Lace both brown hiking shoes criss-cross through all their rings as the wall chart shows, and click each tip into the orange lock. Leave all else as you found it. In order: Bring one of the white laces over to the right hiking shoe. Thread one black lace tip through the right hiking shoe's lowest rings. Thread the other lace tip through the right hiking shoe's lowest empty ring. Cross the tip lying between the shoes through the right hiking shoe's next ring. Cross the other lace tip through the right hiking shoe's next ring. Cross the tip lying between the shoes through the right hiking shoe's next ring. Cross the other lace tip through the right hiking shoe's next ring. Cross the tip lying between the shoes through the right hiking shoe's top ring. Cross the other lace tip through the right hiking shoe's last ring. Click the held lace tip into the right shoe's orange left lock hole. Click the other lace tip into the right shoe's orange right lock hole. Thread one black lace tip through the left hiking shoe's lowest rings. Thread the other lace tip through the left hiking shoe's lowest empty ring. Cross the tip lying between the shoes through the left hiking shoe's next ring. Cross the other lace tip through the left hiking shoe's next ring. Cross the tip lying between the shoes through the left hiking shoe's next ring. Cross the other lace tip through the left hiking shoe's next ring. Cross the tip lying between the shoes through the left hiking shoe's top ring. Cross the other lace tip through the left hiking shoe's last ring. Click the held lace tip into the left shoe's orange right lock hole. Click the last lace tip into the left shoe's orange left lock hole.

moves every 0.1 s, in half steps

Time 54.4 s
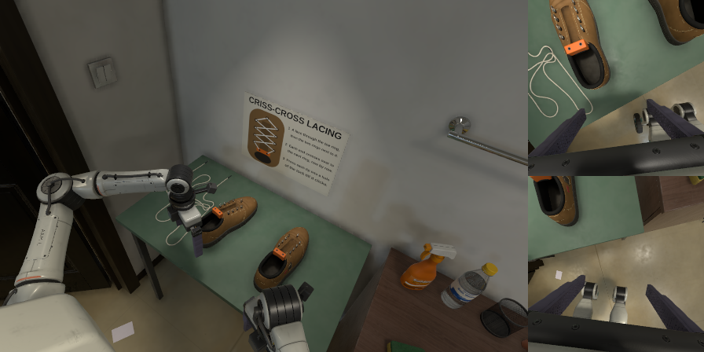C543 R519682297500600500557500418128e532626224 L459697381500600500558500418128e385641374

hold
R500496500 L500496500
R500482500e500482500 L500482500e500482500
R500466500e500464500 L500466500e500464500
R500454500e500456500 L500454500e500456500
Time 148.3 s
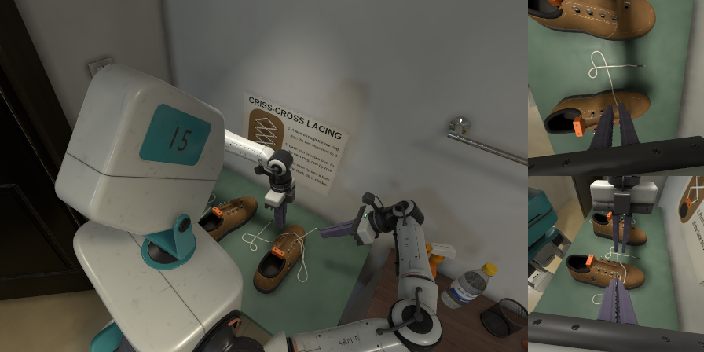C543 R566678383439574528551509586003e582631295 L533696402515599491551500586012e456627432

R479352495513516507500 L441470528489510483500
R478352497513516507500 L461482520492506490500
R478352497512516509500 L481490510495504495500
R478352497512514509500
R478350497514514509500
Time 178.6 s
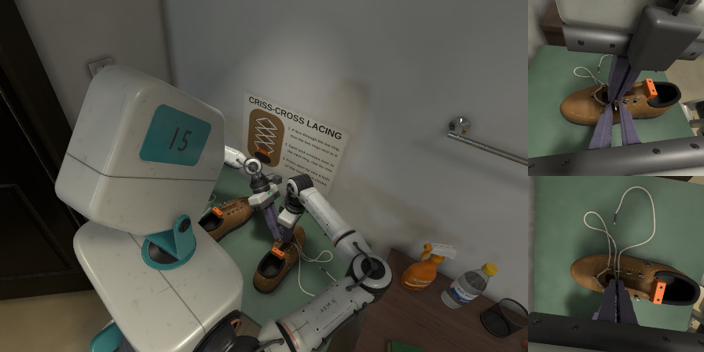C543 R541706392500600500445500416004e571637323 L535707395541574446447471420014e435637441

hold
hold
hold
hold
hold
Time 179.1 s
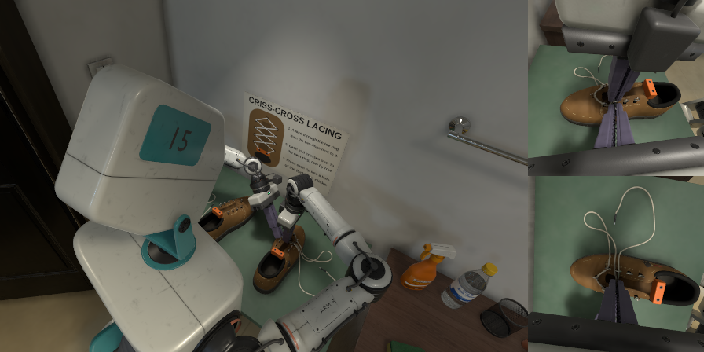C543 R541706392500600500446500416004e571637323 L535707395541574446447471420003e435637441

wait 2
R500500500500502500510
R500500500500502500505
L498500502
L493500505
L483500511
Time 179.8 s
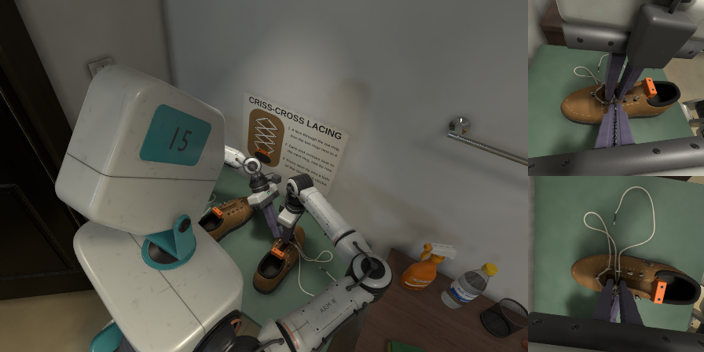C543 R541706392500600500445500417013e571637323 L534707395541573446447471420003e434637441

L471500518
R500498498500500500505 L462498522
R502492498 L455492527
R509482496502500500500 L457472527
R519470488503500505500 L466444523498500500500
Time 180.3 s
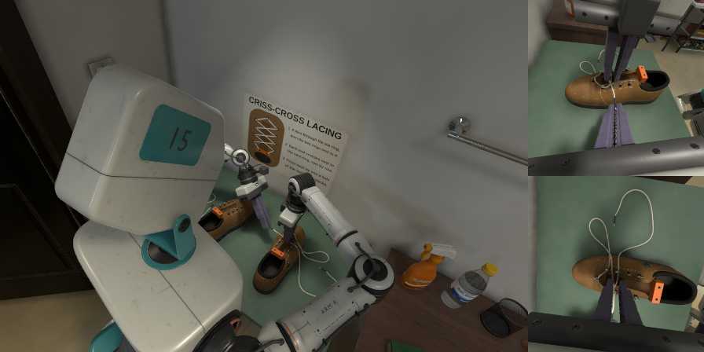C543 R542703391499600501445500417012e571636322 L523702403542573446447471420003e423636442

R536462475506500510500 L481412512499502496500
R555458465511500517500 L493386503500504490500
R565460457514500521500 L503368495501506484500
R567464455514498521500 L509358488500506482500
R555470465510498519500 L512352484500506480500
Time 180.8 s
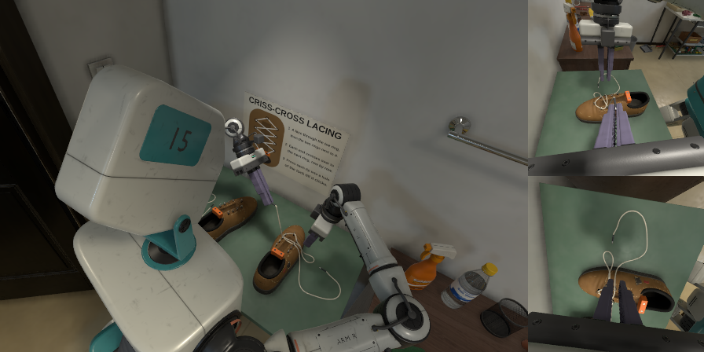C543 R558692380483598512445501416012e581636301 L523668402549568445441479422003e415627441

R536480477508500512500 L513350487501508478500e494460490
R519490488503500507500 L513352487501508478500e500458490
R507496495500500502500 L514352485501506478500e506460489
L514354485501504478500e511460488
L511356486500504480500
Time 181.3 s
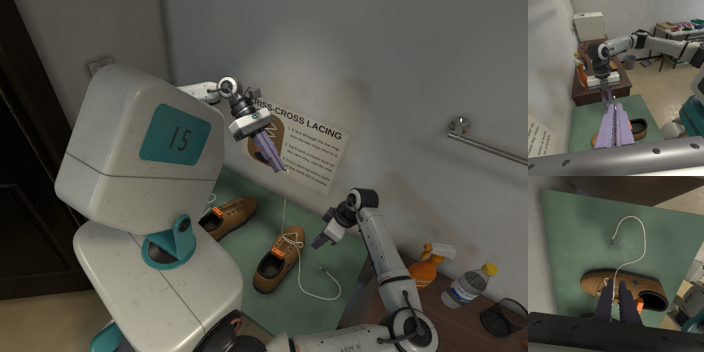C543 R561690378478597514445500416012e582637295 L526627398559558443434494425003e415616438

L511370486502504482500
L510394490501504488500
L508424493500502492500
L505454495
L501478496
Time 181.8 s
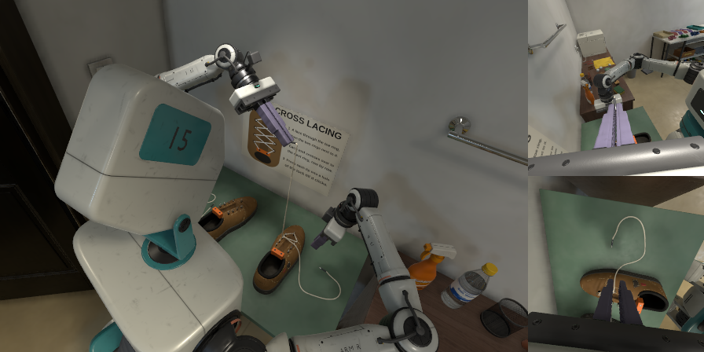C543 R561690378478597514445500416012e582637295 L528604396562553442432500427003e421607434

L500492500
hold
hold
hold
hold
L500500500
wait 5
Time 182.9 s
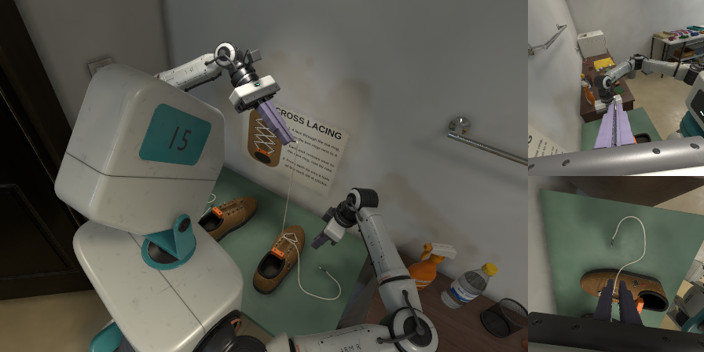C543 R561690378478597514445500416012e582637295 L528604396562553442432500427003e421607434

R502500500499514504500 L483506502500500500508
R502498500496530509500 L460514506
R502496502488552516500 L428524513
R502496502485572521500 L404536518502502500500
R502496500480584524500 L410554519512506503500
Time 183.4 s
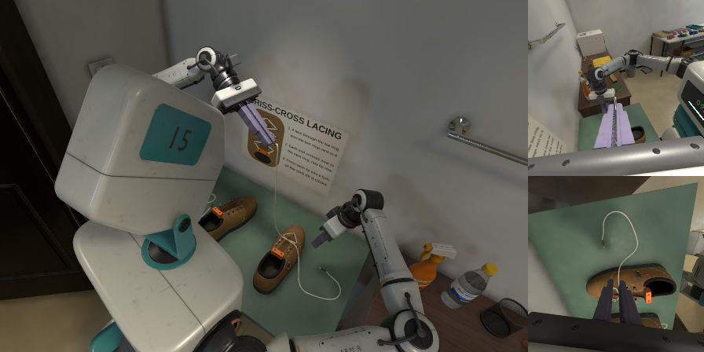C543 R562690379473595516419487443012e583637293 L513609398563553443432501426004e407613436

R504496499478588526500 L435574516523512505500
R506496499478588528500e502492482 L478600516541524507500
R507498497475586529500 L513622515554532508500e536494506
R507498495473586531500 L532632513559538511500e560484507
R506500493470584532500 L536632512561542513500e575480504
